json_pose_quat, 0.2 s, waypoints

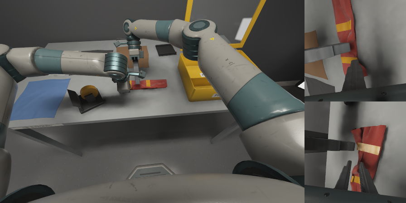R 614 28 905, -53 0 -85, 85 -1 -53, 22. L 585 81 903, 47 0 -88, -88 0 -47, 0. Base. Head -6 54. Camera 129 -6 1383, 58 -6 -82, -10 -100 0
{"right": {"position": [0.614, 0.028, 0.905], "rotation": [0.194, -0.683, -0.677, 0.195], "gripper": 0.022}, "left": {"position": [0.585, 0.081, 0.903], "rotation": [0.171, -0.685, 0.687, -0.172], "gripper": 0.000}, "base": [0.000, 0.000, 0.000], "head": [-0.099, 0.949]}

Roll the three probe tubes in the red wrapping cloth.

{"right": {"position": [0.624, -0.009, 0.932], "rotation": [0.168, -0.690, -0.683, 0.169]}, "left": {"position": [0.585, 0.080, 0.902], "rotation": [0.168, -0.686, 0.688, -0.168]}, "base": [0.001, 0.001, 0.000], "head": [-0.103, 0.947]}
